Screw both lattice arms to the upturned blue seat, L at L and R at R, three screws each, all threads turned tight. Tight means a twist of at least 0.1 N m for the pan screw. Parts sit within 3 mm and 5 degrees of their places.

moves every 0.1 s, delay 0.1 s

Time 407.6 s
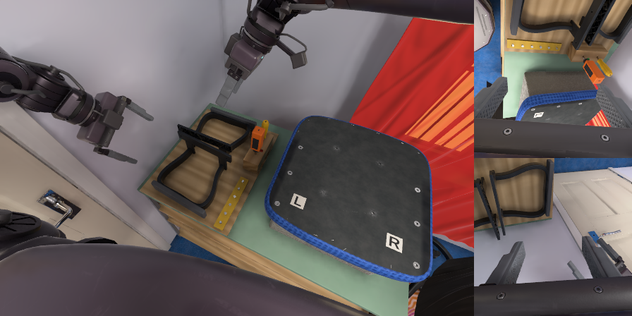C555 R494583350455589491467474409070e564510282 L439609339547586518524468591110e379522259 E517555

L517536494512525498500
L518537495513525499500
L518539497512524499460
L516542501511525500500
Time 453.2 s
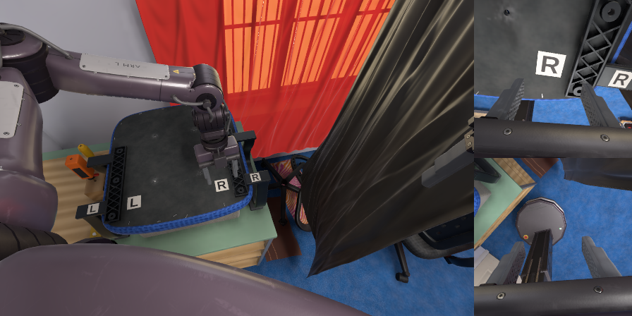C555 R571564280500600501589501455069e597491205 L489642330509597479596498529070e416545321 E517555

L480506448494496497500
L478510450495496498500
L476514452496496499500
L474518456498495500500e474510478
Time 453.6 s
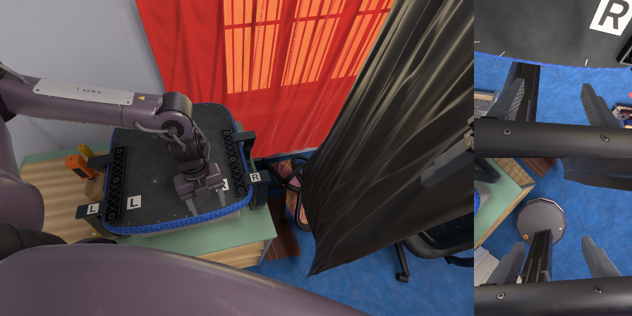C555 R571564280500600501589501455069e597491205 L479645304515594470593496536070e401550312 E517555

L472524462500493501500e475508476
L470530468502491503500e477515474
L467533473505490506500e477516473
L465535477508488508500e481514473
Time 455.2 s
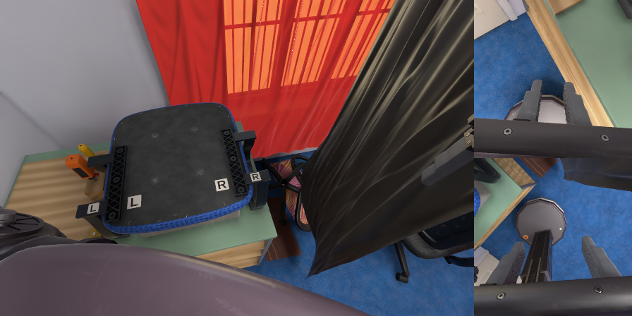C555 R571564281500600501589500455069e597491206 L413690261459591509532504595026e382574282 E517555

L451509490495476492500
L452508499499478488500
L456507513503483484500
L461506525507489482500
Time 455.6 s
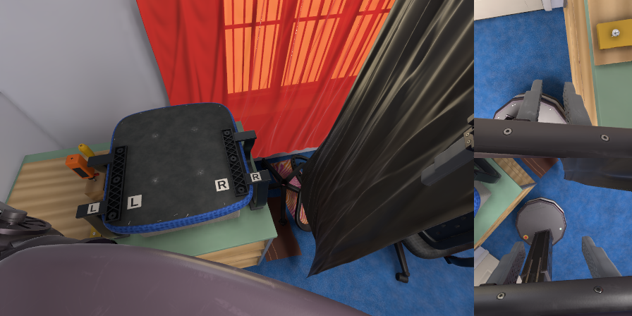C555 R571564281500600501589500455069e598491206 L391695257469594490496509600026e376560276 E517555

L467507534508493482500
L473507538507496483500
L481506533506499486500
L488504524504500490500
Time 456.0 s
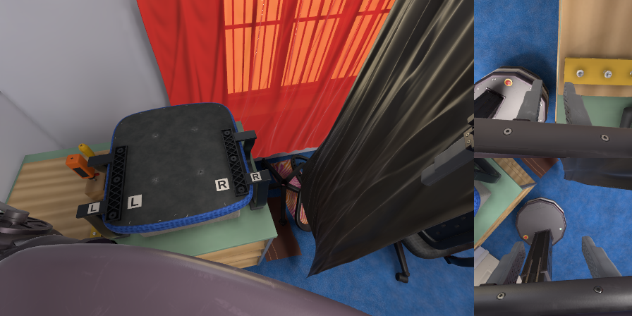C555 R572564281500600501589500455069e598491207 L376698272495600498484502599026e375553274 E517555

L495501511502500495500
L500499502501500498500
L501499498
hold
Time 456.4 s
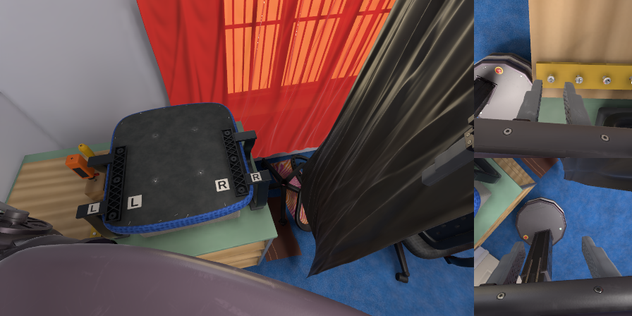C555 R572564281500600500589500455069e598491206 L372699278505600501484499599026e376554274 E517555

L501501499
L501509498
L502516498
L502516498
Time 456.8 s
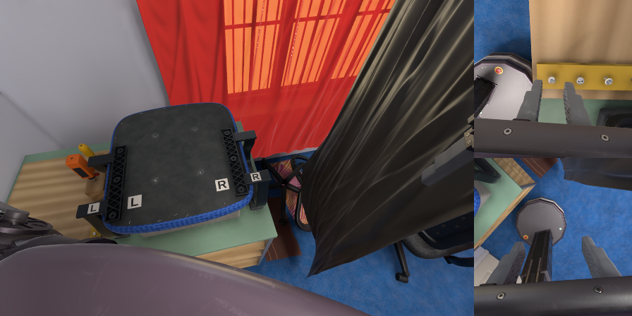C555 R572564281500600501589500455069e598491206 L372701278505600501485499599026e376556275 E517555

L501512499
L501505499
hold
hold
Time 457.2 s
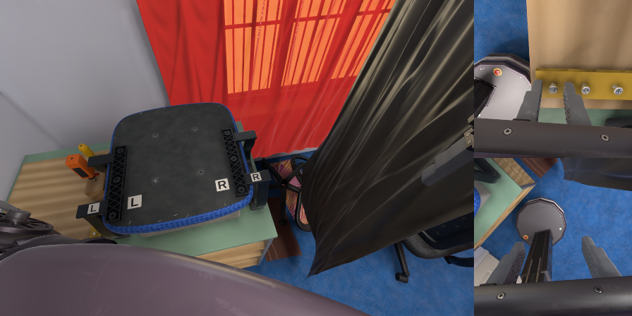C555 R572564281500600501589500455069e598491206 L373707278505600501485499599026e377562276 E517555

L500500499500500500481
hold
hold
hold
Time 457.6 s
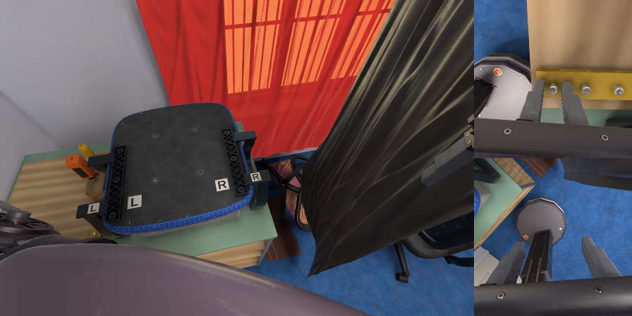C555 R572564281500600501589500455069e598491206 L373707278505600501484500599015e377562276 E517555

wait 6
L501500499
L502500499
hold
hold
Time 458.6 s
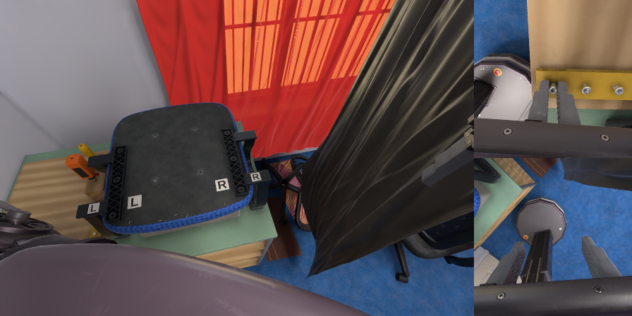C555 R572564281500600501589500455069e598491206 L373707278505600501484500599010e377562276 E517555

hold
L501489500
L501476500
L500464499
L500456498
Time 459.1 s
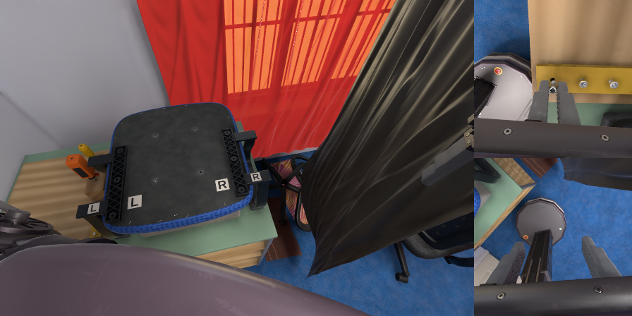C555 R572564281500600500589500455069e598491206 L373702278505600501485500599010e376557275 E517555

L500451498
L501448499
L501447499
L501447499e510452478
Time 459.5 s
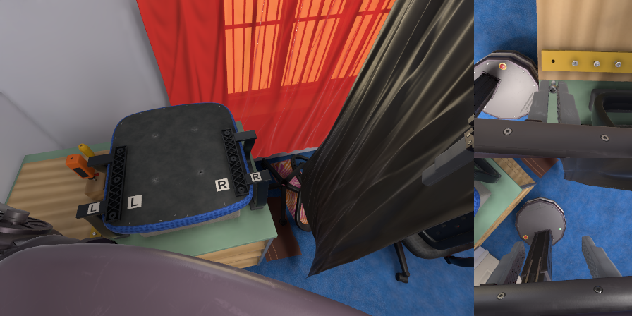C555 R572564281500600501589500455069e598491206 L373681278505600502484499599010e375536269 E517555

L502447499
L505447500
L512449502499501500500
L521453506499502500500
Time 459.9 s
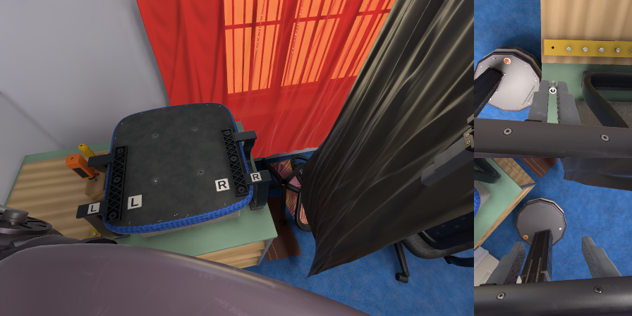C555 R572564281500600500589500455069e598491206 L374658278505600501485499599010e382515259 E517555

L532463511500504500500
L540474514500505500500
L546485516500506499500
L549493517500506499500
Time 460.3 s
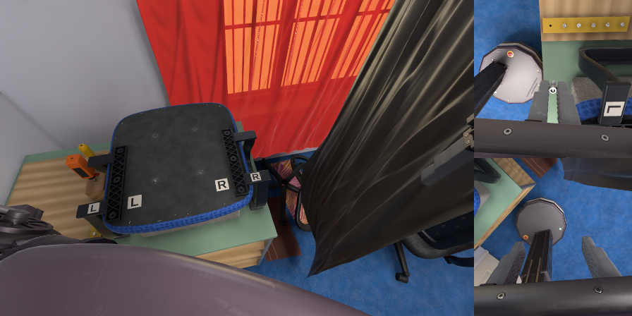C555 R571564281500600501589500455069e598491207 L387641283504600501490500600010e391501255 E517555

L549498517500506500500
L547501516500505500500
L538501512500504499500
L528500508500503499500
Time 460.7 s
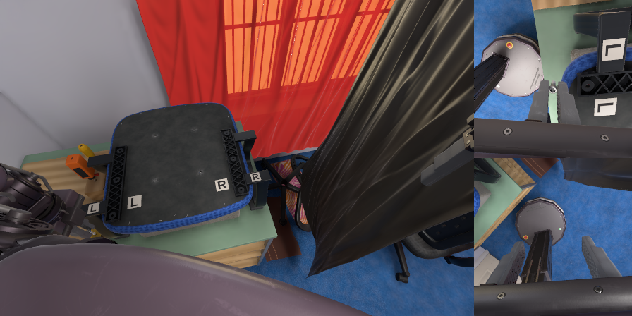C555 R571564281500600501589500455069e598491206 L408640291505600500499500600010e389504258 E517555

L523500507501503500500
L522500506500503500500e483525500
L521500506500502500500e472545487
L520500506500502500500e471555486
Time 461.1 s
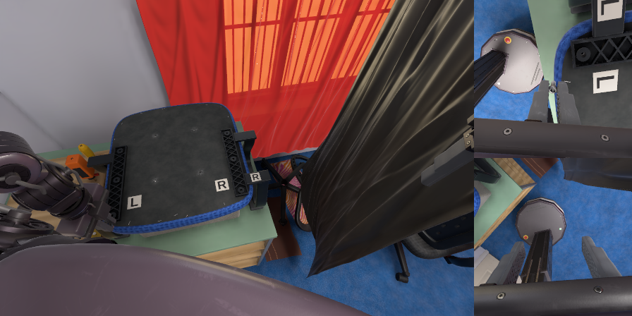C555 R571564281500600501589500455069e597491206 L419640294505600500504500600010e384511261 E517555

L519500505500503500500e479552496
L519500506500503500500e487541507
L519500507500502500500e493530514
L522500508500502500500
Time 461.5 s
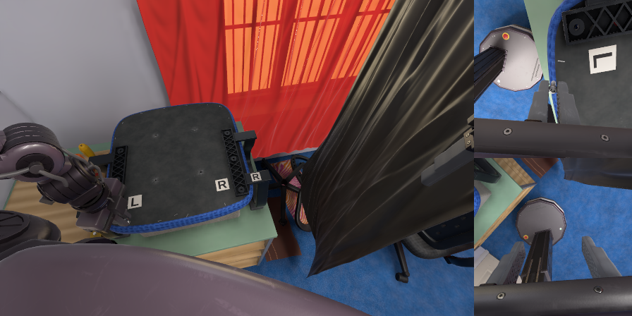C555 R571564281500600501589500455069e598491206 L427640298505600500507500600010e375532259 E517555

L534500511500504500500
L546500514500506501500
L550500517500506501500
L550500517500506500500e526548558
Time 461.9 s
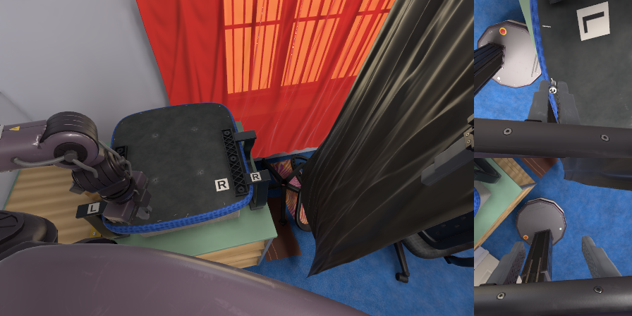C555 R571564281500600501589500455069e598491206 L442640303505600499514500599010e375548275 E517555

L544500514500505499500e529528549
L538500511500505500500e529510544
L536500511500505500500e531503541
L542500513501505500500e538500543
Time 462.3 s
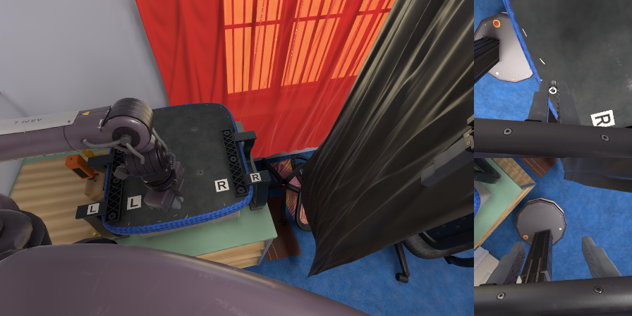C555 R571564281500600500589500455069e598491205 L461641310505600498522500598010e387562297 E517555

L548500515500506500500e548495545
L550500517500506500500e551487541
L550500517500506500500e550483534
L549500516500506500500e550479528
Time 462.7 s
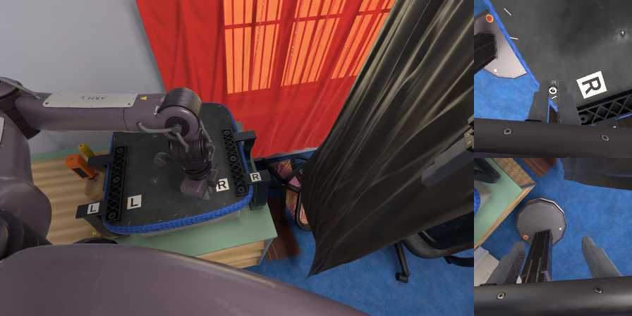C555 R571564281500600501589500455069e597491206 L481641317505600498530500595010e407559316 E517555

Re499501501 L544500514500505499500e549476521
L534500511501504499500e539479513
L523499507501503499500e528487507
L511498503e513494503
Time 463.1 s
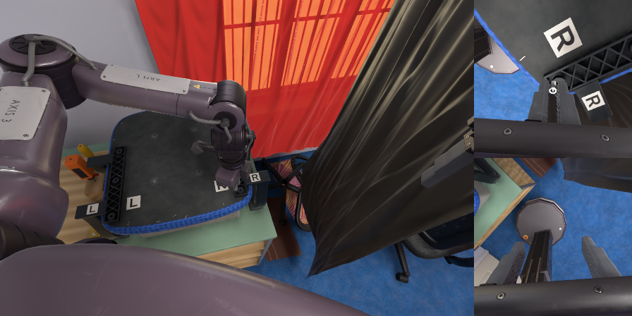C555 R571564280500600500589500455069e597491205 L499641324504600498537500593010e426550325 E517555

hold
L498500499
hold
hold
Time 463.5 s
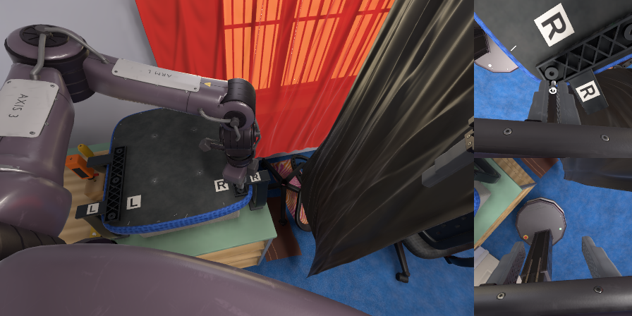C555 R571564280500600501589501455069e597491205 L503641325505600498538500592010e430548326 E517555

hold
L499499499
L498500499
hold
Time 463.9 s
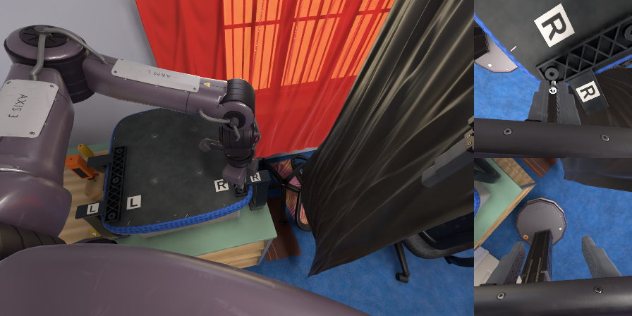C555 R571564280500600501589501455069e597491205 L502641325505600498538500592010e430548326 E517555

hold
hold
L499506498498500499500
L499512498496500498500
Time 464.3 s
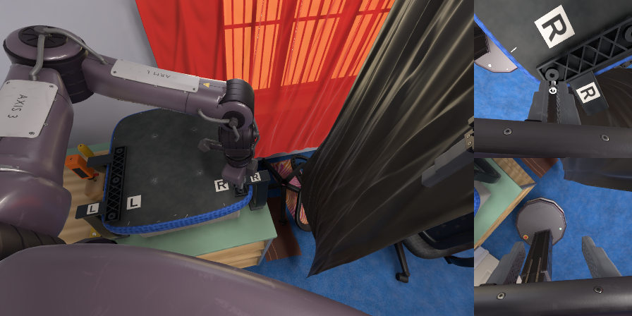C555 R571564280500600501589500455069e597491205 L502642325505600498538500592010e429548326 E517555

L499512499497500498500
L499509499
L499507499
L499507499
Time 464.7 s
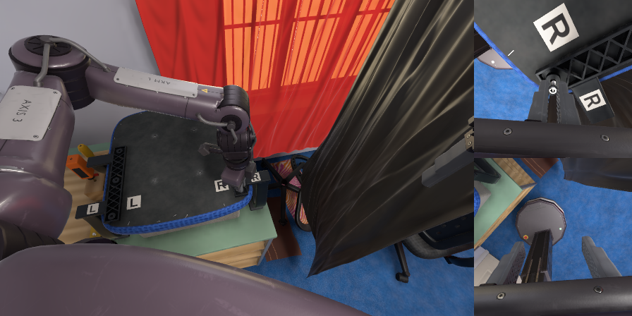C555 R571564280500600501589500455069e597491205 L502647325507600494538503592010e428551325 E517555

L500507498
L500506499
L500503500
hold
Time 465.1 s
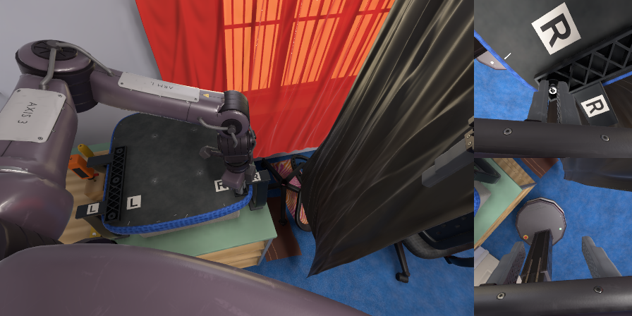C555 R571564280500600501589500455069e597491205 L502650325507600494538503592010e429553326 E517555

L499499499499500500500
hold
hold
L499498499500500500516
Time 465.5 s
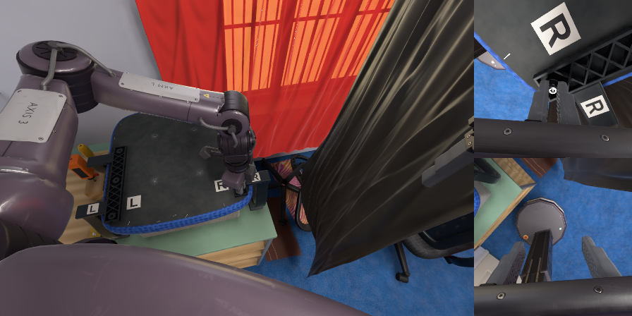C555 R571564280500600501589500455069e597491205 L502650325507600493538503592010e429553326 E517555

hold
hold
hold
hold
hold
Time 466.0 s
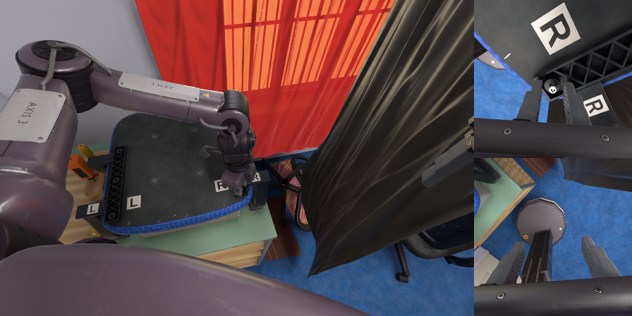C555 R571564280500600501589500455069e597491205 L502650325507600493538503592026e429553326 E517555

L499498499
L496488499499499498500
L490478499498497496500e478488495
L476482497495493489500e452489482
L462492495492489483500
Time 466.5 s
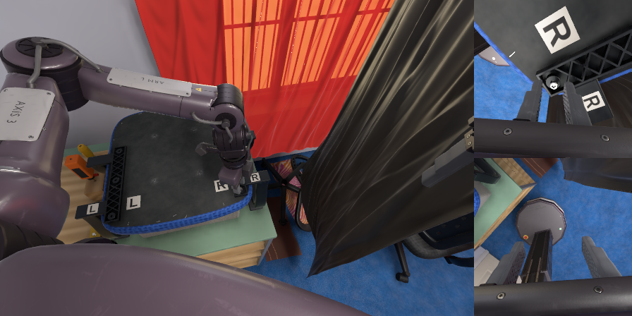C555 R571564280500600501589501455069e597491205 L500645325510599492536504593026e424551324 E517555

L454498492491486480500
L452502490492486480500
L452503488495486481500
L452504486496486483500
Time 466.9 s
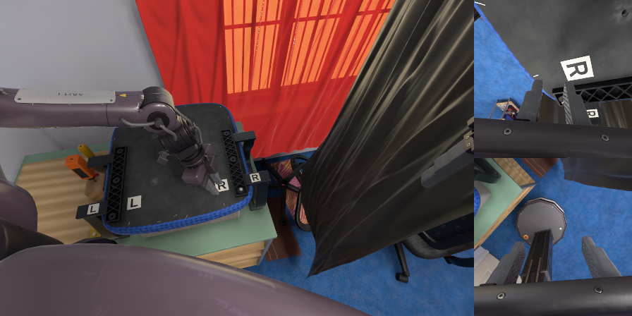C555 R571564280500600501589501455069e598491205 L483644322539591485520507598026e392553304 E517555

L453503483498487485500
L453501482499487488500
L452499480500488491500e484495431
L451498480500490493500
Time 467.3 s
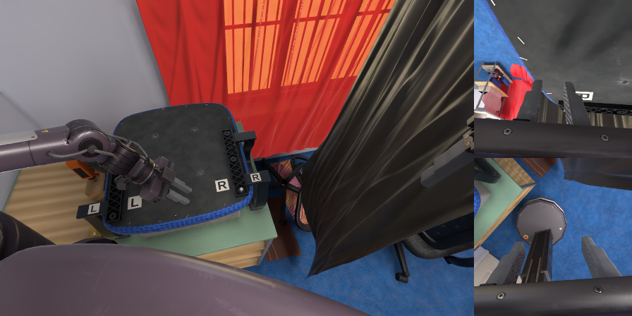C555 R571564281500600501589500455069e598491206 L464645316560580491504508600026e375553272 E517555

L451496479500492495500
L450496477500493498500
L451495477500494501500
L451494477499496503500
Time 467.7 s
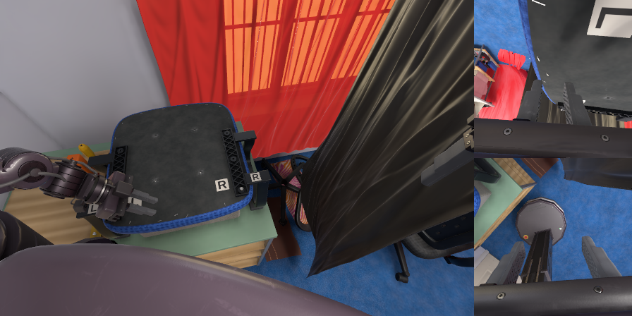C555 R571564281500600501589500455069e598491206 L442644308568573501490508599026e373548246 E517555

L451495476498498505500e507486474
L450498476496499507500e505486481
L449502476495500509500
L448507477493501511500
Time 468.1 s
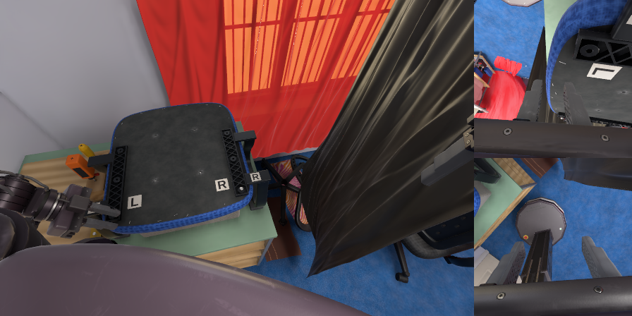C555 R571564281500600501589500455069e598491207 L417642297562578503483510598026e375541233 E517555

L449515479491502512500
L452523482491503513500
L455531487491504513500
L459538490492503513500e493512532
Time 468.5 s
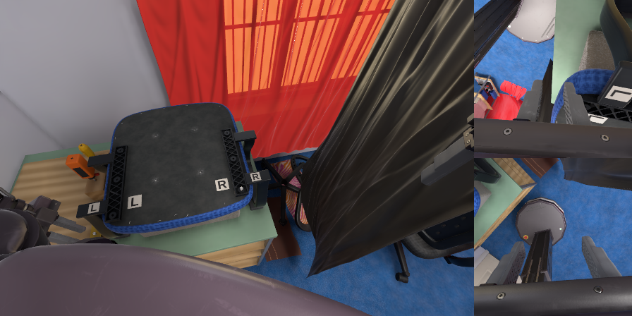C555 R572564281500600501589500455069e598491207 L394648288548587491483519597026e375536239 E517555

L465544494495502513500e494516529
L469547497498502513500e496518530
L474549499501502513500
L479551502504502513500
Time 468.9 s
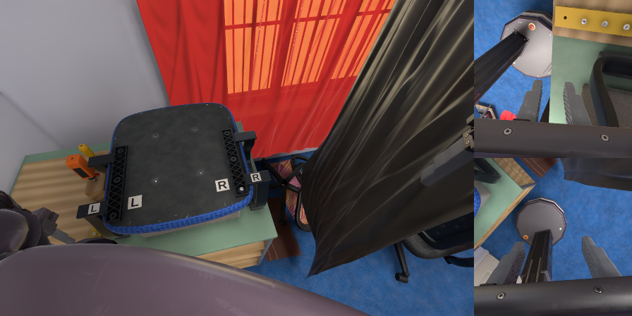C555 R572564281500600501589500455069e598491206 L378667285531594482483524596026e373543253 E517555

L484552504508502513500
L489551505511502513500e504517536
L495542504511502510500e506516534
L501531502510502507500
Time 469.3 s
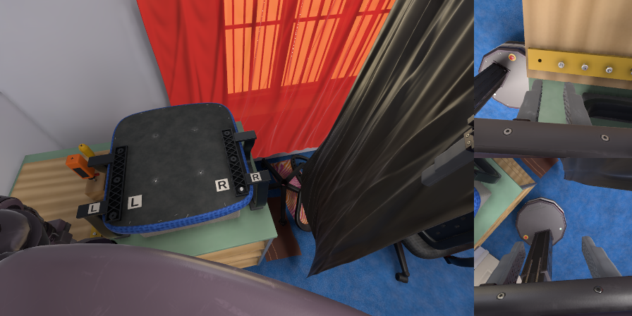C555 R572564281500600501589500455069e598491206 L370691287512599491483511598026e374551268 E517555

L502517501507501504500
L502505499
hold
L501499499
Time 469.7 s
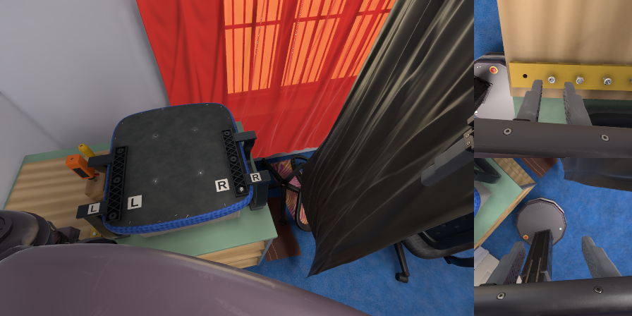C555 R572564281500600501589500455069e598491206 L370699288505600500484501599026e376555275 E517555

hold
L502506500
L503515499e506514513
L502516498501500501500e506517511
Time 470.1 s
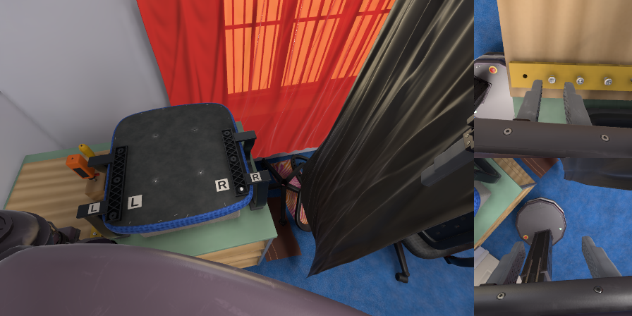C555 R572564281500600501589500455069e598491206 L370701288505600501484500599026e376556276 E517555

L501513498e504513506
L501507498
hold
hold
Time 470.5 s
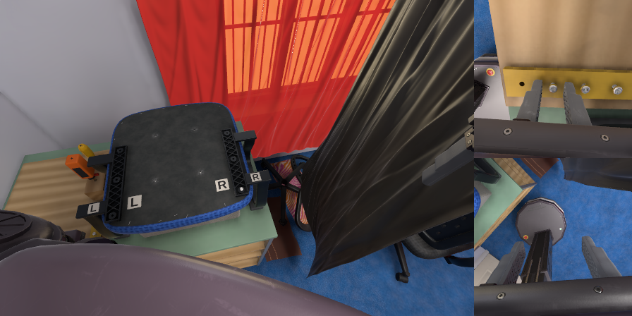C555 R572564281500600500589500455069e598491206 L371706287505600501484500599026e378562279 E517555

L501499499500500500481
L501500499
hold
L500500499
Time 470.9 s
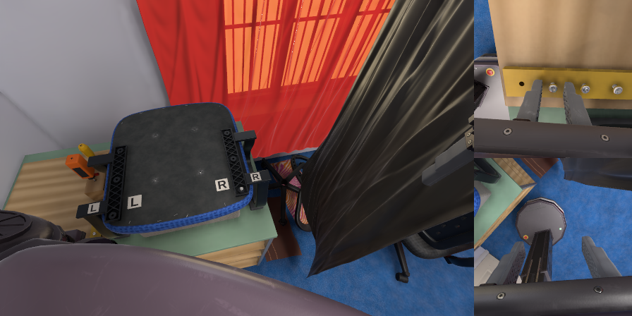C555 R572564281500600501589500455069e598491206 L371706288505600501484500599026e378562280 E517555

hold
hold
hold
hold
L500488498
